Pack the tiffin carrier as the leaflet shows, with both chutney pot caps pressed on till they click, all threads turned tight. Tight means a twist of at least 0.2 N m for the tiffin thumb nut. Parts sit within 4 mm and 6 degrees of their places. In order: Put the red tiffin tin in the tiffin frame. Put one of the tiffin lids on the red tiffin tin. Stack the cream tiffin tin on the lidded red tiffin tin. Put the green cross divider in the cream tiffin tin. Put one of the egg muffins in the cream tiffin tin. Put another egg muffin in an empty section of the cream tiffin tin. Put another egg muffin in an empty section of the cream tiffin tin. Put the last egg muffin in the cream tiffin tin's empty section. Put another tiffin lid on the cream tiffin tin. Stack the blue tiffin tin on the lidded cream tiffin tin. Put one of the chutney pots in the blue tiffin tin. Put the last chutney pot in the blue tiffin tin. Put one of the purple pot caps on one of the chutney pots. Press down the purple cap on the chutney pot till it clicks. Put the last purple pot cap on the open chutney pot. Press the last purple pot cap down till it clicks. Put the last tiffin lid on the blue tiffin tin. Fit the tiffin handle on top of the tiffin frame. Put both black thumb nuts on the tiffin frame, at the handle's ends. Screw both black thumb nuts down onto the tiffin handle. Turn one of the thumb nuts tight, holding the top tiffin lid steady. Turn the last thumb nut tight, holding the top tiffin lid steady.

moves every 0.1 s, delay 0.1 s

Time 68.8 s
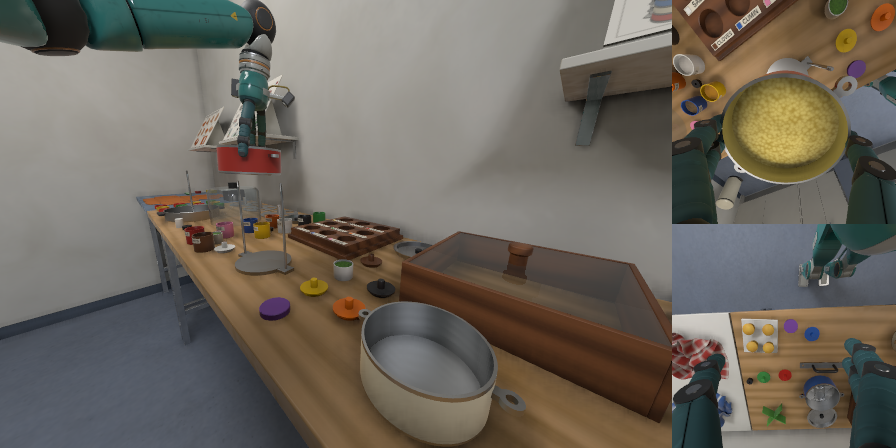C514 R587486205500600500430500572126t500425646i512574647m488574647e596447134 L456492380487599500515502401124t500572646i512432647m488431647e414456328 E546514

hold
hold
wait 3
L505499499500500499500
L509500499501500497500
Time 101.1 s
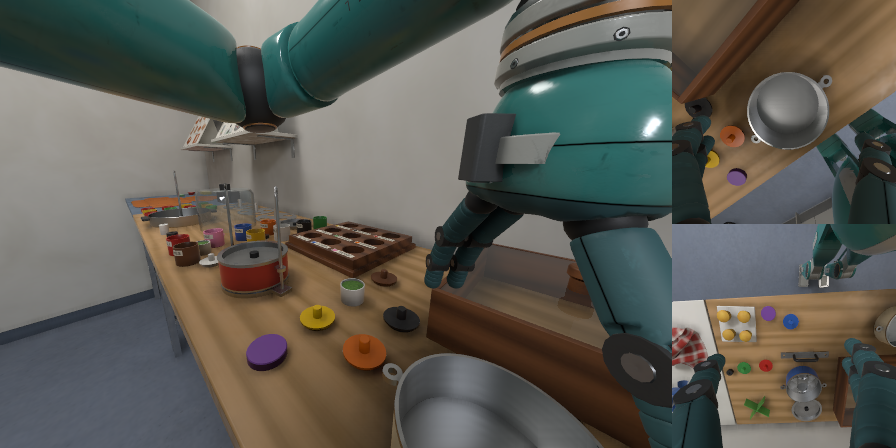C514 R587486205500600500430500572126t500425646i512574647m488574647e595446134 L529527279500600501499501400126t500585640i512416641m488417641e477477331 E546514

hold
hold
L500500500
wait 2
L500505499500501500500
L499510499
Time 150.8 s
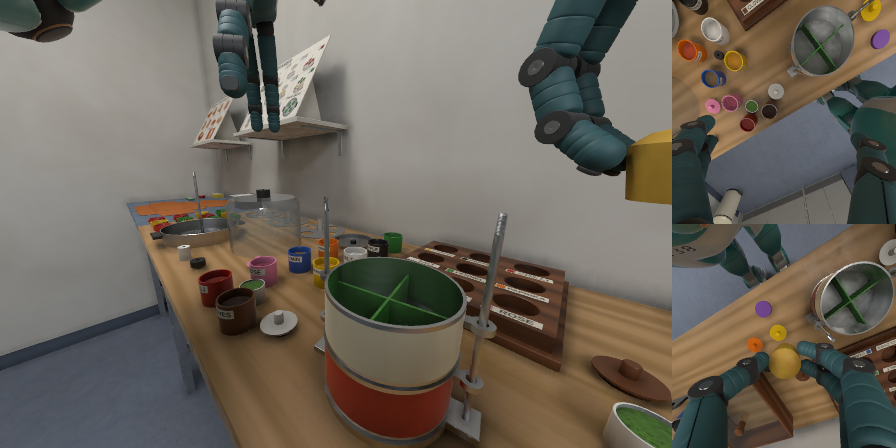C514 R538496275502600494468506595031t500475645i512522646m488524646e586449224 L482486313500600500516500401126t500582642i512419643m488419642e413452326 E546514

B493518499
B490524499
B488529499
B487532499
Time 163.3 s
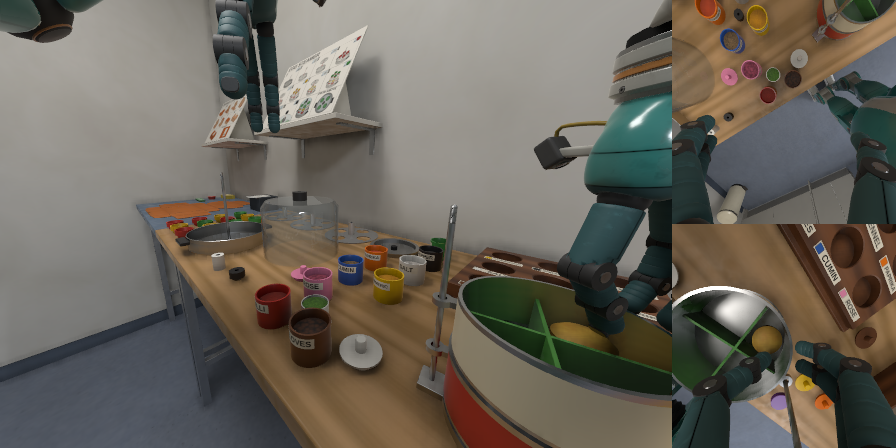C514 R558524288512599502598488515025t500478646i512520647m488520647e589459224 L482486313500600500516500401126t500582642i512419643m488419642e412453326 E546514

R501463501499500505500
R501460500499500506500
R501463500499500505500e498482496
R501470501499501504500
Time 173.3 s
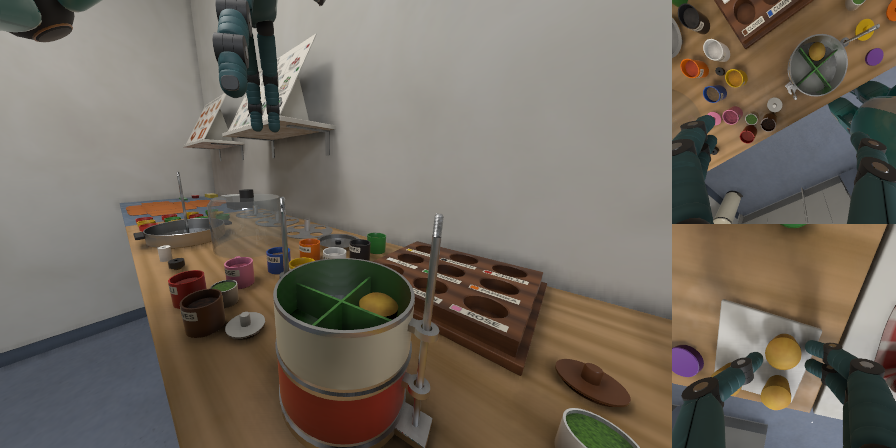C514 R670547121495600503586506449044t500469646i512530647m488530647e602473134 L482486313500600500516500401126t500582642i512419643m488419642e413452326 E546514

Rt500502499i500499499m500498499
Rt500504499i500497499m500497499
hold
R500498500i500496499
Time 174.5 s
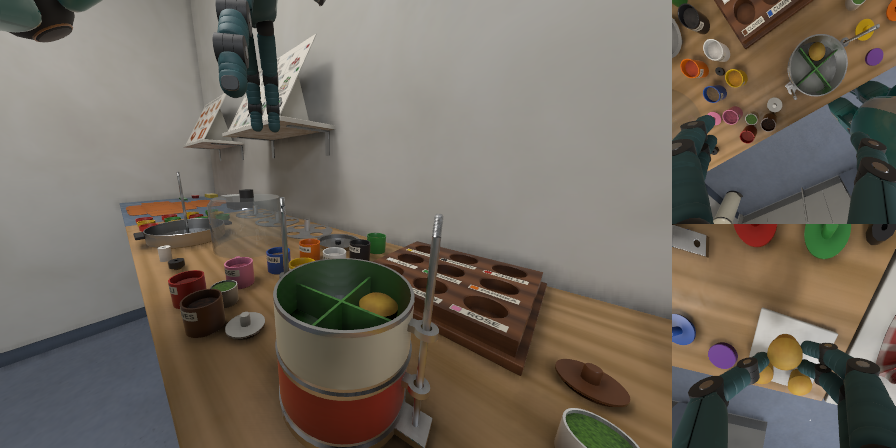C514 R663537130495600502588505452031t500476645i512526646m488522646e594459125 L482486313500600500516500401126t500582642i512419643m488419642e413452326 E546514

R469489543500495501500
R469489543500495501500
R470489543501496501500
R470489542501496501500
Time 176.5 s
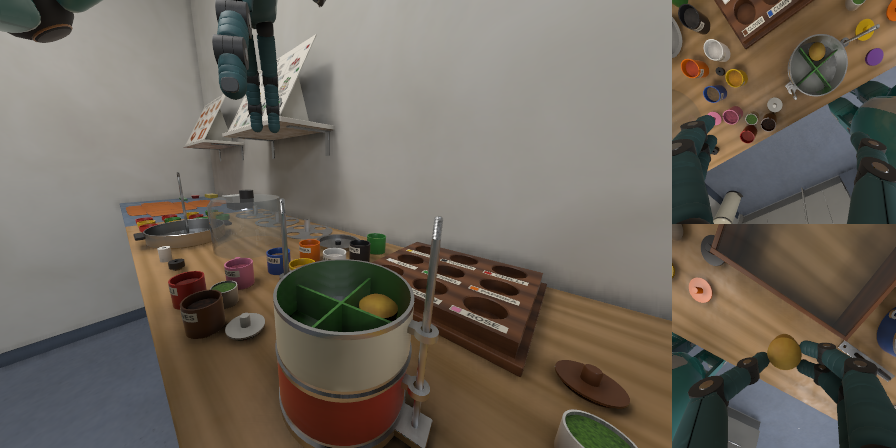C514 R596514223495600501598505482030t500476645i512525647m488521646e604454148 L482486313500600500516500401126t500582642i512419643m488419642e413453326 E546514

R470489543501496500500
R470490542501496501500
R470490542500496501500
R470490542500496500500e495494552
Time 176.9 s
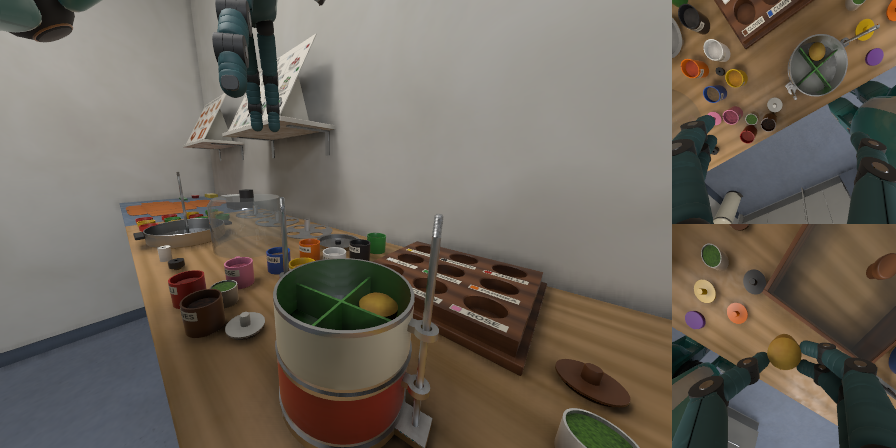C514 R583509242494600501599506488030t500476645i512525647m488521646e608454170 L482486313500600500516500401126t500582642i512419643m488419642e413452326 E546514

R470490543500496500500e491492551
R470490543501497500500
R470490542501497500500
R470490542501496500500
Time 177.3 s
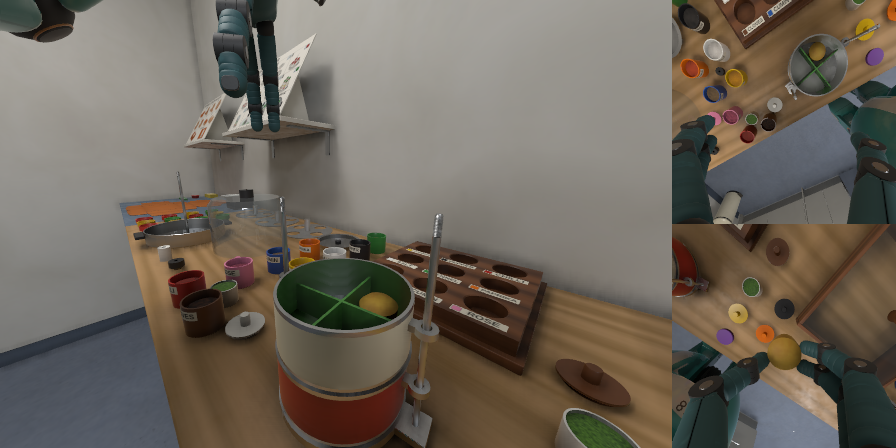C514 R569504261494600500600506493030t500476645i512525647m488521646e604451193 L482486313500600500516500401126t500582642i512419643m488419642e413452326 E546514

R470490542501496500500
R470490542500496500500
R471490542500496500500
R473491539501497500500e469493536
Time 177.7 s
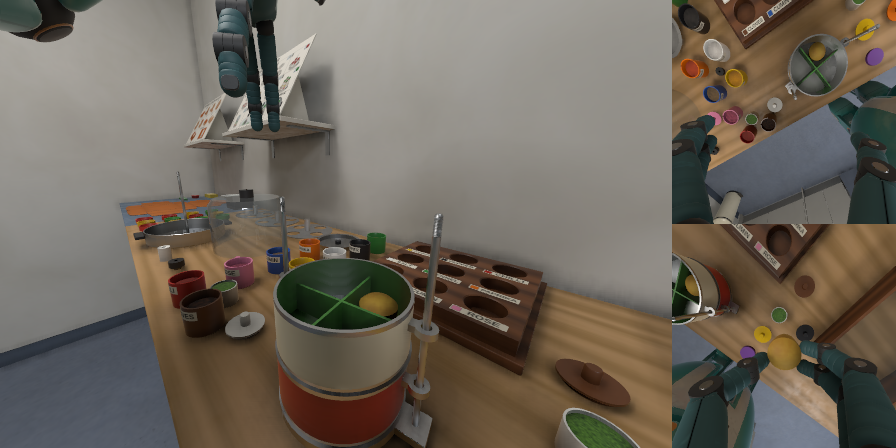C514 R556500279494600499600506499030t500476645i512525647m488521646e594449214 L482486313500600500516500401126t500582642i512419643m488419642e413452326 E546514

R477492533501497500500
R482493525
R488497517501499500500
R493498510501499500500
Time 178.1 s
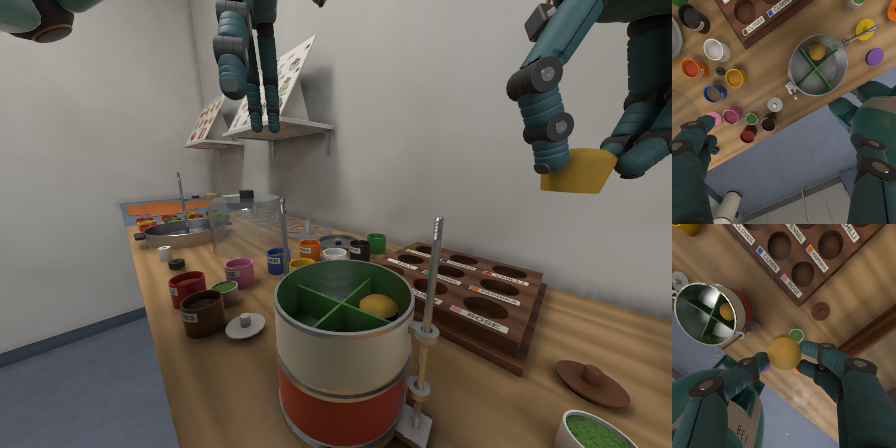C514 R546497294494600499600506503030t500476645i512525647m488521646e582448228 L482486313500600500516500401126t500582642i512419643m488419642e413453326 E546514

hold
hold
R500499500
hold
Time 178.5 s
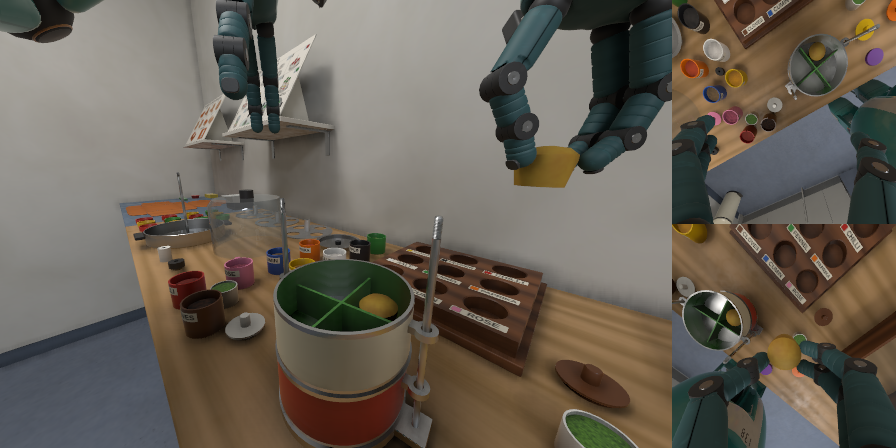C514 R544496296494600500600506504030t500476645i512525647m488521646e579448230 L482486313500600500516500401126t500582642i512419643m488419642e413453326 E546514

B499501500
B497506500
B493512500
R498500501500500499500 B488519501
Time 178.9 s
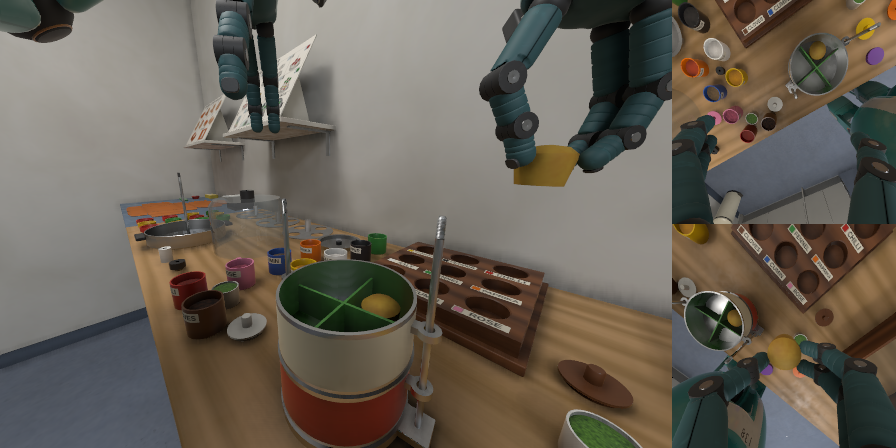C514 R544496296493600500600507504030t500476645i512525647m488521646e579448230 L482486313500600500516500401126t500582642i512419643m488419642e413453326 E546514

B485525501
B483529501
B481532501
B479533501
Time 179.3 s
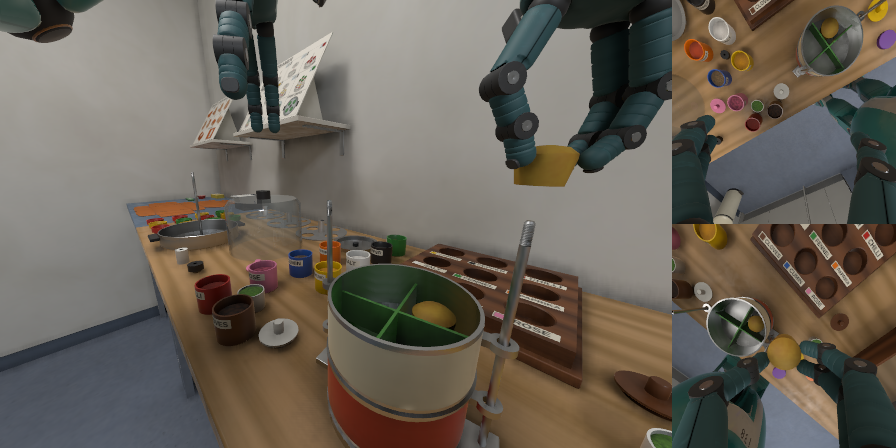C514 R544496296494600500600506504030t500476645i512525647m488521646e581447229 L482486313500600500516500401126t500582642i512419643m488419642e415453326 E546514

B479533501
B480533501
B482531501
B484526501
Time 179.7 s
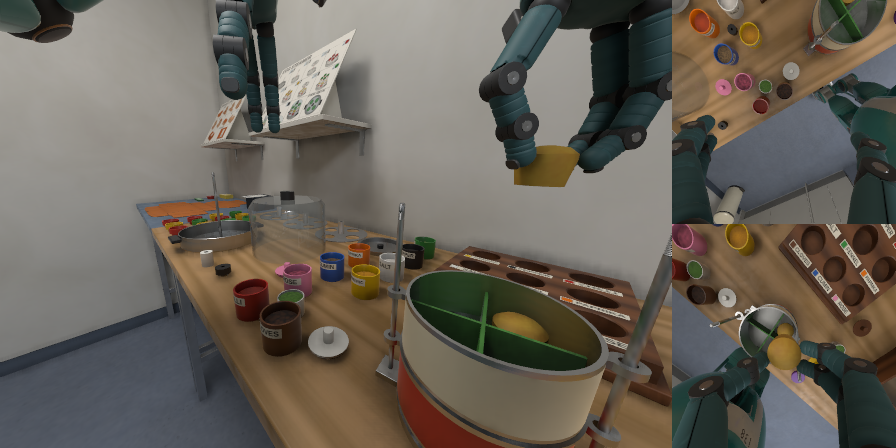C514 R544496296494600500600506504030t500476645i512525647m488521646e581448229 L482486313500600500516500401126t500582642i512419643m488419642e415453326 E546514

B487521501
B490516501
B494509501
hold
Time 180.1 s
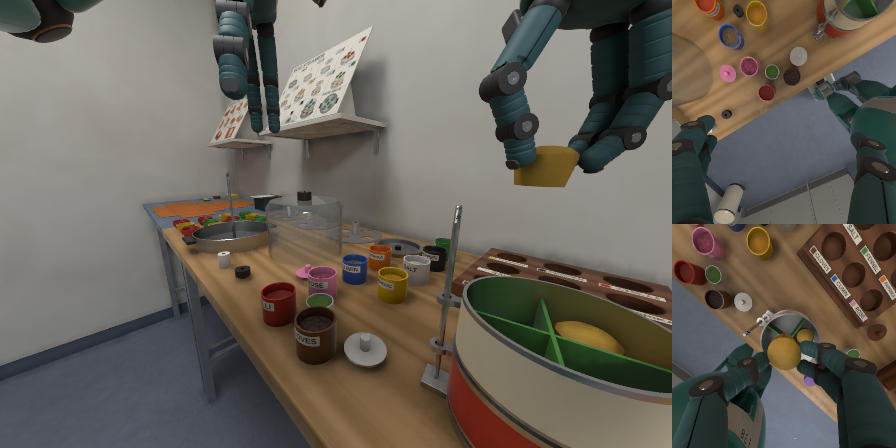C514 R544496296494600500600506504030t500476645i512525647m488521646e580448230 L482486313500600500516500401126t500582642i512419643m488419642e413453326 E546514

hold
B500500500
E488500
E461500
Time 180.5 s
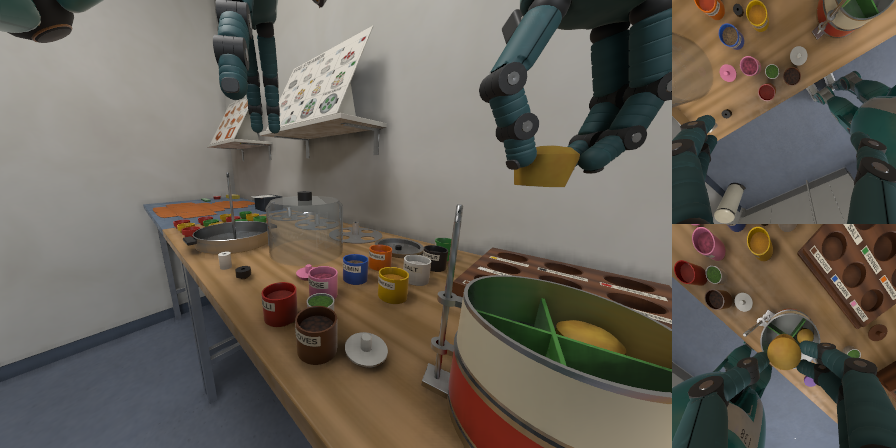C514 R544496297494600500600506504030t500476645i512525647m488521646e579447230 L482486313500600500516500401126t500582642i512419643m488419642e412453326 E546514

E427500
E400500
E389500
E398500
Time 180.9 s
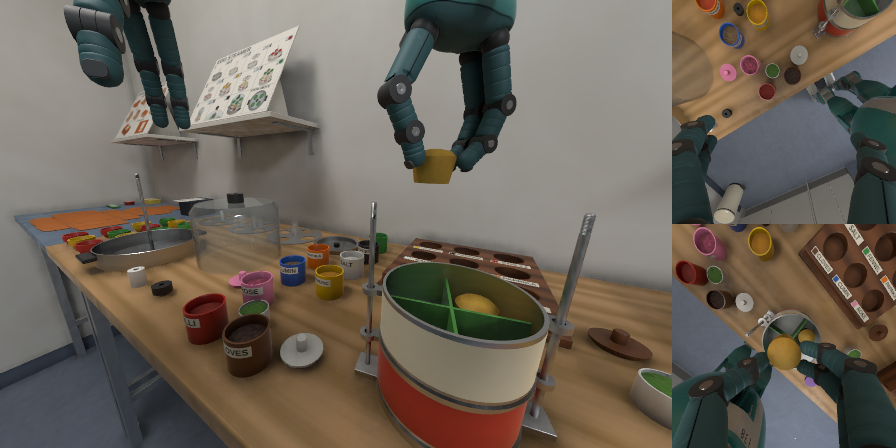C514 R521496306495600498594506535030t500476645i512525647m488521646e575447253 L456486303500600500546500411126t500582642i512419643m488419642e386453293 E528514

E426500
hold
hold
hold
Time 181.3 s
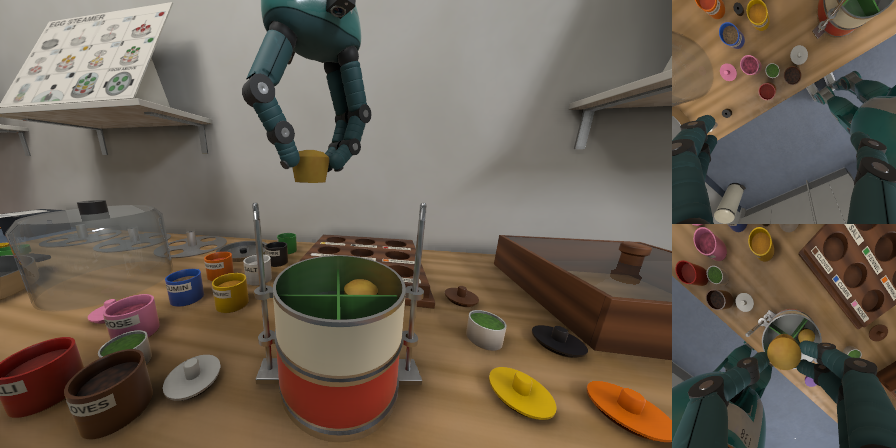C514 R496496308495600496578506562030t500476645i512525647m488521646e563447274 L435486285500600500571500429126t500582642i512419643m488419642e372453255 E510514

hold
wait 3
R500503499
R500508498500500501500
R501514498
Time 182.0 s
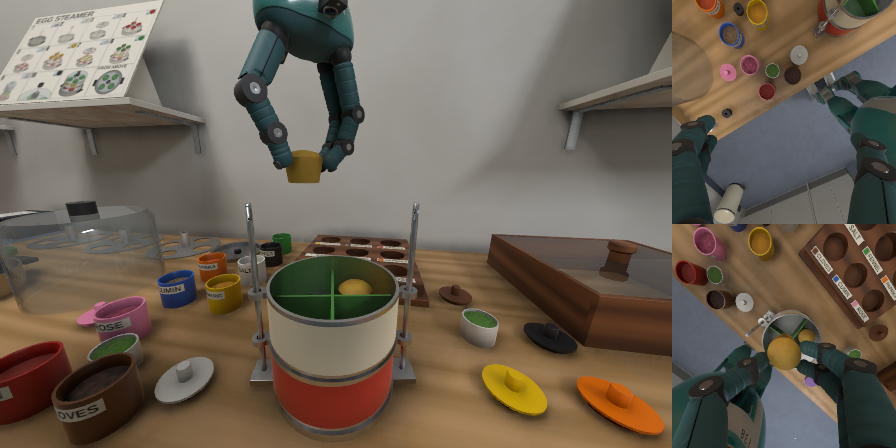C514 R495497307495600496578506563030t500476645i512525647m488521646e563448275 L435486284500600500572500430126t500582642i512419643m488419642e371453253 E509514

R501519499
R500526500
R500531499
R500534499
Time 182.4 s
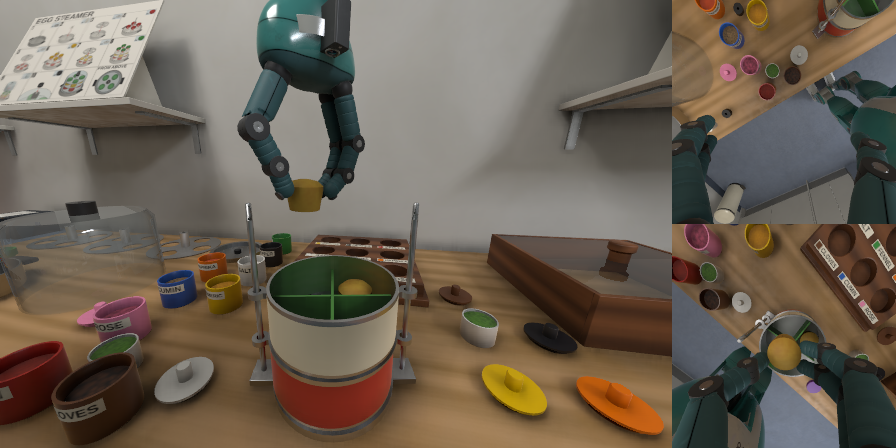C514 R495505307495600496578506563030t500476645i512525647m488521646e565452276 L435486284500600500572500430126t500582642i512419643m488419642e371453253 E509514

R500534500
R500531500
R500526500e501511502
R500520500e501508501
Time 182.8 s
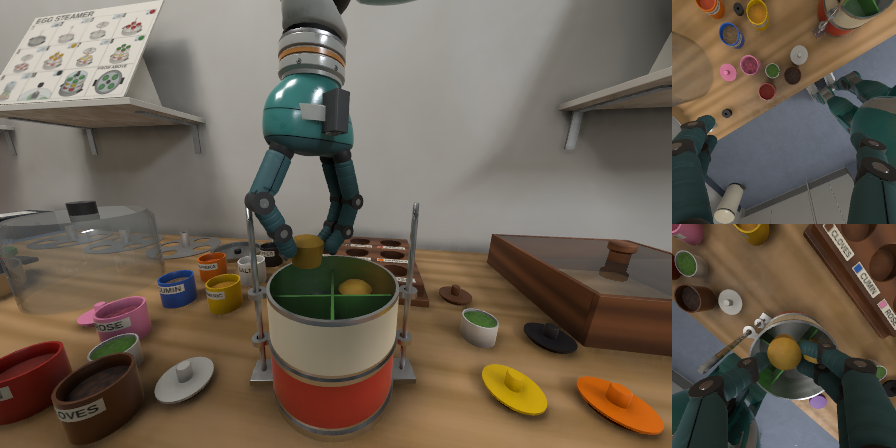C514 R495519307495600496578506563030t500476645i512525647m488521646e566460278 L435486284500600500572500430126t500582642i512419643m488419642e371453253 E509514

R500515500e501507501
R500510500e501505500
R500506500
R500502500
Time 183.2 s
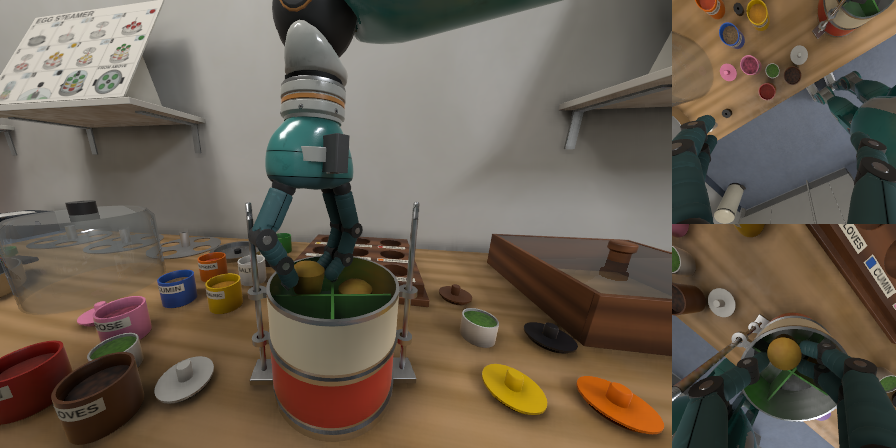C514 R495526307495600496578506562030t500476645i512525647m488521646e566463278 L435486284500600500572500430126t500582642i512419643m488419642e372452253 E509514

hold
hold
Rt500502500i500497499
Rt500501500i500499500
Rt500499500i500501500m500501500
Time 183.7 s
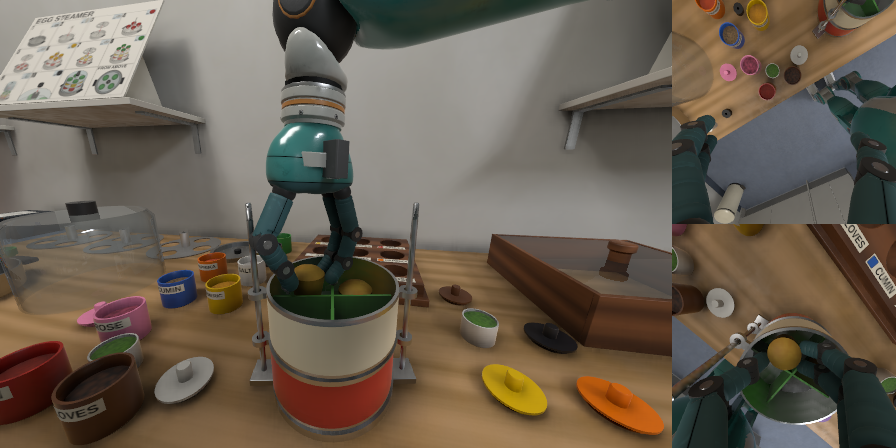C514 R495527307495600496578506562030t500476645i512525647m488521646e566464278 L435486284500600500572500430126t500582642i512419643m488419642e372453253 E509514

Rt500498500i500503500m500502500
Rt500497500m500503500
hold
Rt500499500
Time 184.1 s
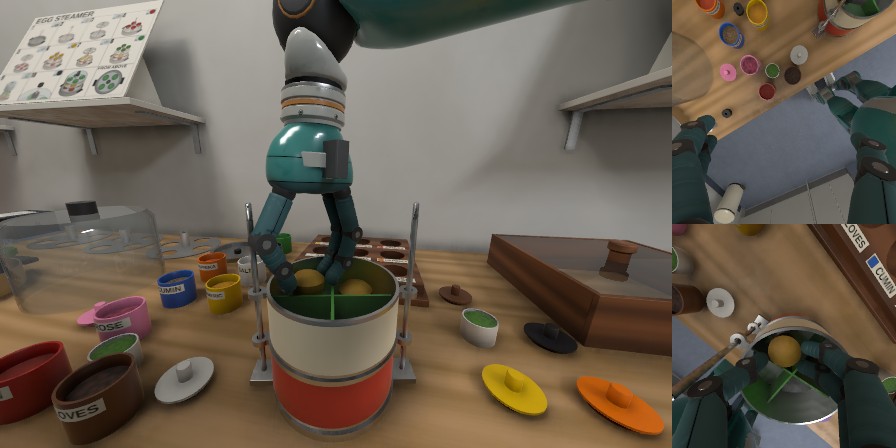C514 R495527307495600496578506562034t500474645i512527647m488522646e566464278 L435486284500600500572500430126t500582642i512419643m488419642e372453253 E509514

R500496500m500502500
R500490500
R500482500m500502500
R500476500
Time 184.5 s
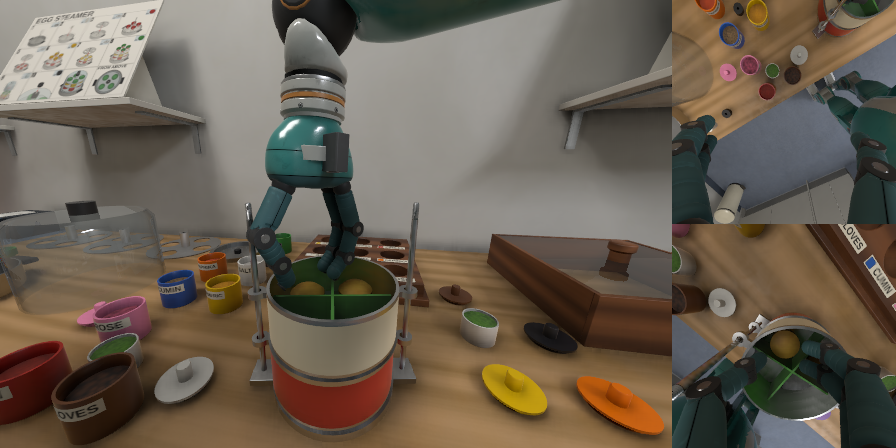C514 R495525307495600496578506562036t500473645i512528647m488525646e566462278 L435486284500600500572500430126t500582642i512419643m488419642e371453253 E509514

R500466501501500499500i500499500m500502501
R500460500501500498500
R500461500502500497500t500499500
R499467500502500496500e491477495
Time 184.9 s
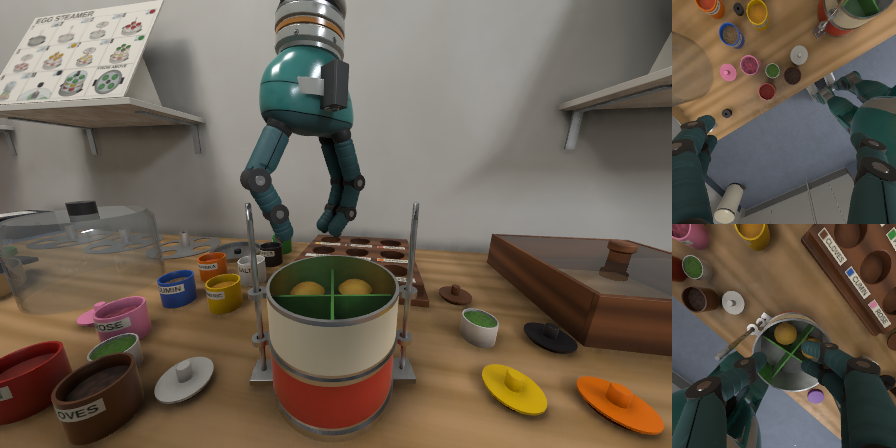C514 R495511307496600498578505563037t500473645i512527647m488527647e565455277 L435486284500600500572500430126t500582642i512419643m488419642e371453253 E509514

R499477500
R499485500501500498500
R500493501
hold
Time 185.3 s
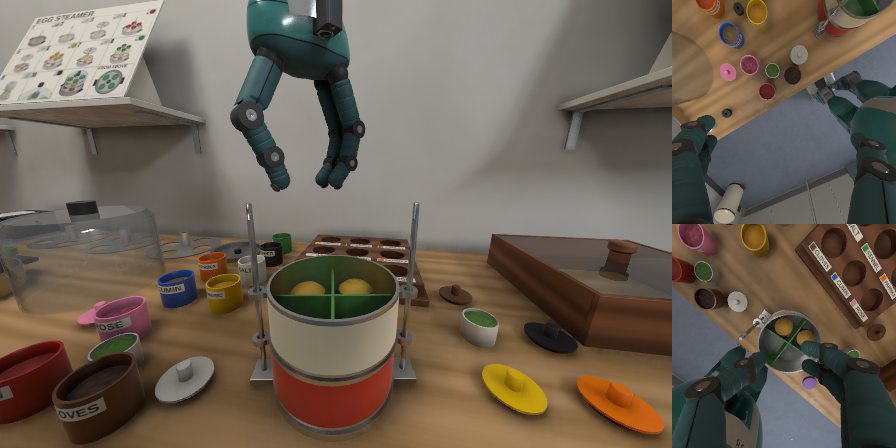C514 R495500307500600500578500563038t500472645i512527647m488527647e562448275 L435486284500600500572500430126t500582642i512419643m488419642e372453254 E509514

hold
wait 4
R500500500500498500500t500505500i500494500m500494500
R500500500500495501500
R499501500500491501500t500505500i500494500m500494500
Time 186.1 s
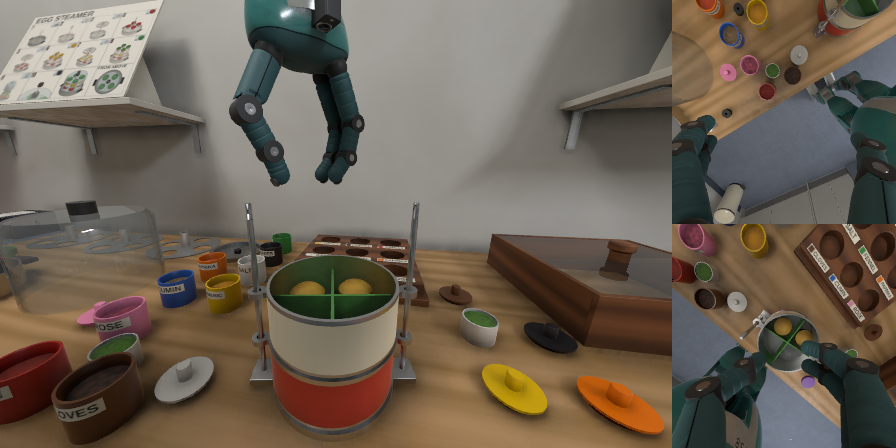C514 R495499307500600500577500564036t500473645i512526647m488526647e562448275 L435486284500600500572500430126t500582642i512419643m488419642e372452253 E509514

R499501500500488500500t500502499i500498499m500498499
R498501500500485500500t500508498i500493498m500493498
R498502500501483501500t500502499i500497499m500497499
R498502500501482501500t500507499i500494499m500494499
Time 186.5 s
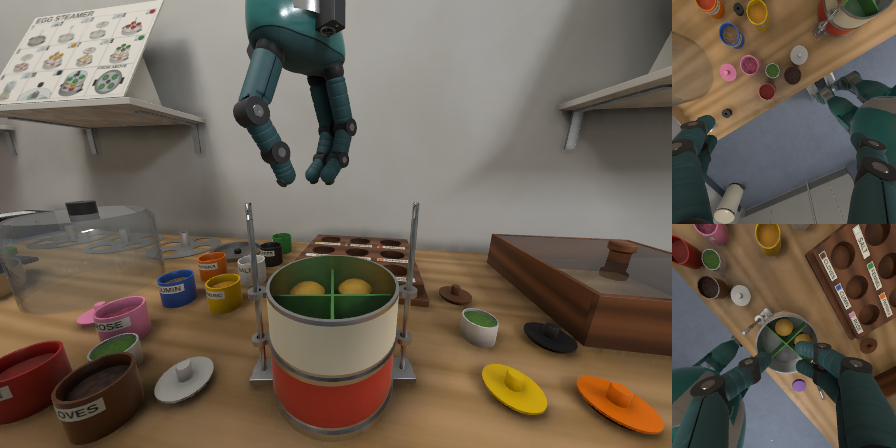C514 R494500307500600500565500576024t500479645i512519646m488520646e562449276 L435486284500600500572500430126t500582642i512419643m488419642e372452253 E509514

R498502500501482501500t500498501i500503501m500502501
R497502500501482501500
R497502500501482501500i500504501
R498501500501481501500
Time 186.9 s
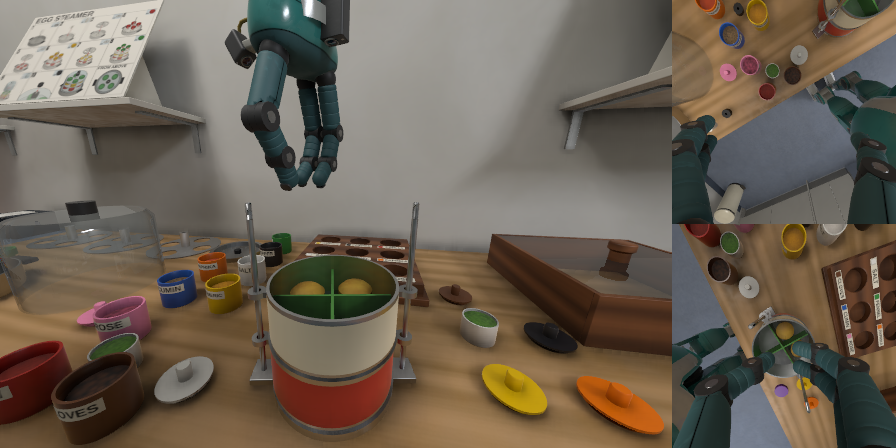C514 R493501307498600502542499591020t500481645i512518646m488518646e562451276 L435486284500600500572500430126t500582642i512419643m488419642e371452253 E509514

R498501500501481501500e500500500
R498502501501482500500
R498502501501482500500
R498502500501482501500
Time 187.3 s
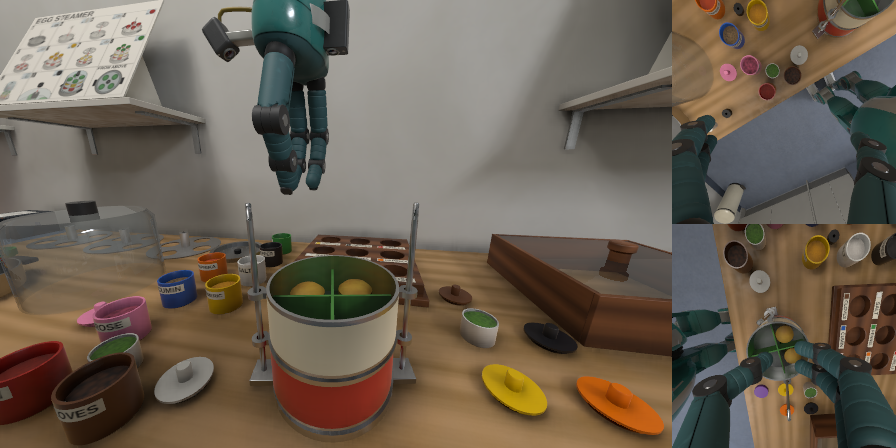C514 R492501307496600503514498599023t500479645i512520646m488519646e562452276 L435486284500600500572500430126t500582642i512419643m488419642e371453253 E509514

R498501500501482501500
R498501500501482501500
R498502500502482500500
R497502500502482500500
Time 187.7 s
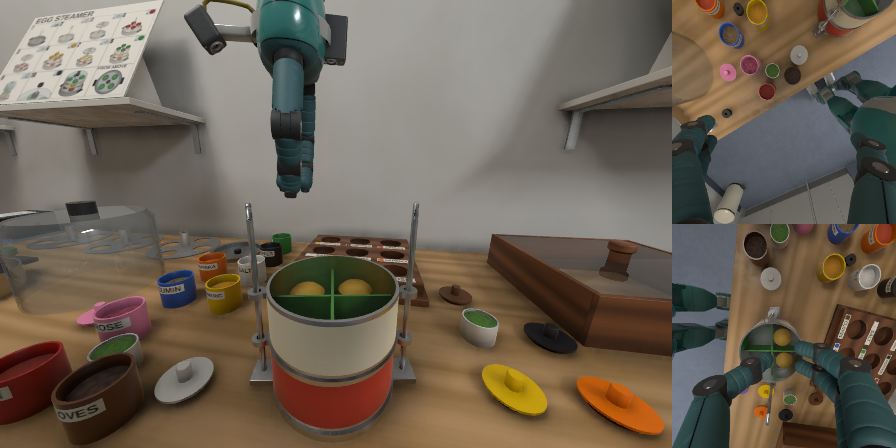C514 R491502307494600503487496599023t500479645i512520646m488519646e563454277 L435486284500600500572500430126t500582642i512419643m488419642e372453253 E509514

R497502500501481500500
R498502500501481501500
R498502500502482501500
R498502500502482500500
